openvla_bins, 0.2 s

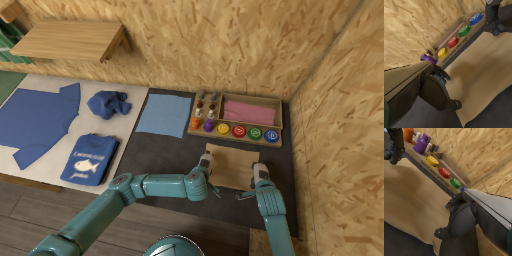R 257 203 725, 8 41 91, 27 -88 38, 60, tips 15 9 124, 21 85 125, 4 84 125. L 68 171 755, 8 41 91, -24 89 -38, 60, tips 15 -10 124, 21 -85 125, 4 -84 126. Base. Camera 781, -6 -47 -88

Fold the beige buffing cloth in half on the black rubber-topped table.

129 126 132 128 128 127 161 128 128 128 128 128 128 128 128 128 129 126 132 128 127 126 161 128 128 128 128 128 128 128 128 128 128 128 128
